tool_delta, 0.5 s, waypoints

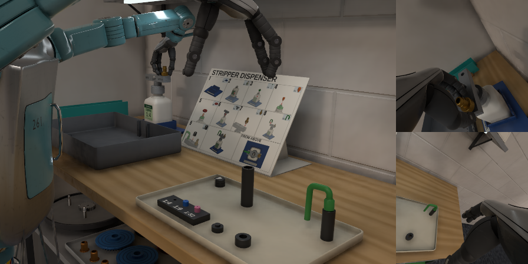R 46 47 596, 0 100 0, 100 0 10, 96, tips 15 -12 123, 21 106 124, 4 106 125. L -127 136 1557, 0 100 -1, 81 0 -58, 35, tips 15 -21 124, 23 -71 125, 6 -72 125. Base. Camera 381, 0 23 97, 100 -1 0

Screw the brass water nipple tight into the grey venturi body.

R500501500500500500500 L500501499500500497490t500494500i500504500m500505500 B500500500
